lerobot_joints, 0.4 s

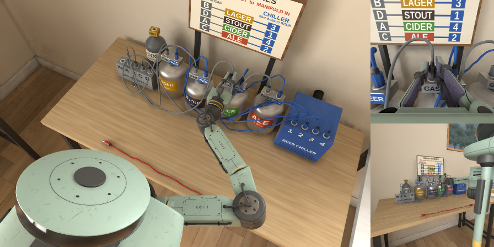R joints 73 105 -92 126 -2 -52 -75, 853 -63 1037, 100 2 6, 2 -100 1, 15. Torso joints 574. Base. Camera 65 -249 1950, 47 23 -85, 46 -89 1
{"j1.pos": 73.4, "j2.pos": 104.6, "j3.pos": -92.3, "j4.pos": 126.0, "j5.pos": -1.9, "j6.pos": -51.8, "j7.pos": -74.7, "grip.pos": 13, "t1.pos": 573.8, "forward.pos": 0.0, "left.pos": 0.0, "turn_left.pos": 0.0}

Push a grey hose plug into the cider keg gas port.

{"j1.pos": 73.1, "j2.pos": 104.5, "j3.pos": -93.9, "j4.pos": 126.2, "j5.pos": -0.5, "j6.pos": -51.5, "j7.pos": -75.0, "grip.pos": 0, "t1.pos": 572.9, "forward.pos": -0.1, "left.pos": 0.0, "turn_left.pos": 0.0}
